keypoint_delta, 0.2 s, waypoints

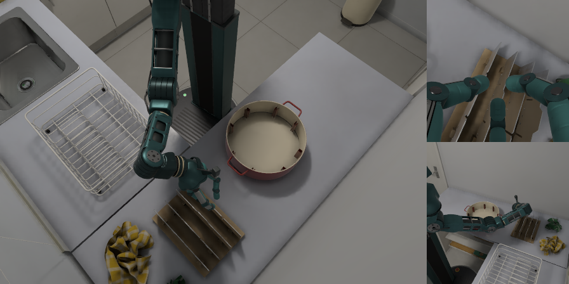R -17 917 195, 47 74 -48, -72 0 -70, 23, tips 0 -20 152, 17 10 152, -17 10 152. Base. Camera 1115, -1 92 39, 100 1 0

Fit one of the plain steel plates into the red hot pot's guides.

R500519500504499504497499498t500501500i500500500m500500500
